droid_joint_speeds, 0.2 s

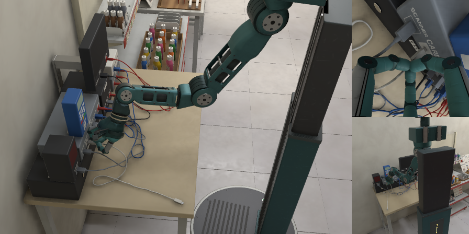R joints -22 26 75 27 -80 66, 593 230 118, 59 3 -81, 48 -81 32, 0, tips 0 -9 138, 6 4 135, -7 4 139. Torso joints 789. Base. Camera 69 1140 1220, 18 -70 -69, -97 -26 1

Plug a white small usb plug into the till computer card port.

[0.00, -0.20, 0.21, 0.00, 0.20, -0.28, 0.89, 0.000, 0.000, 0.000, 0.000, 0.000, 0.000, 0.000, 0.000, 0.000, 0.000, 0.000, 0.000, 0.00]
